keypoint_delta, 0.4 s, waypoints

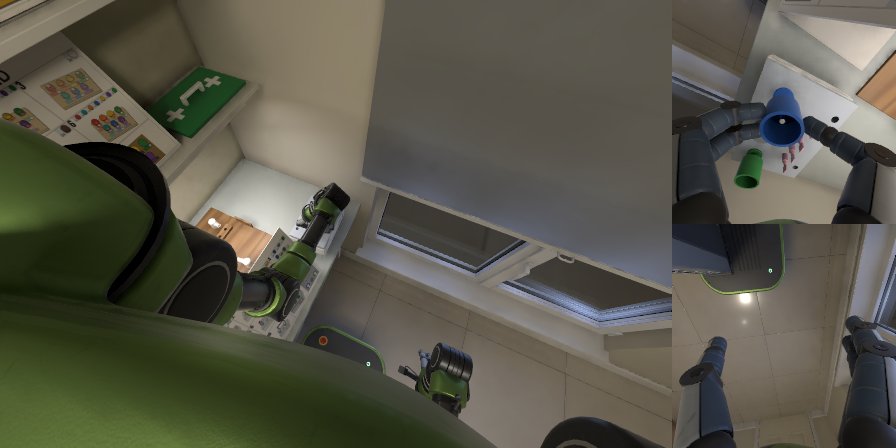R 250 922 -47, 5 99 10, 42 -11 90, 126, tips 0 -75 146, 12 74 147, -12 74 147. L -74 897 451, 1 100 0, -100 1 4, 34, tips 0 26 130, 12 -25 130, -12 -26 130. Base. Head 25 62. Camera 1040, 0 88 47, 100 0 0

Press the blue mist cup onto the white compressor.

R500500500500500500500500500i500500500m500500500 L499506500515499499485500500t500497499i500502499m500504499 E500500
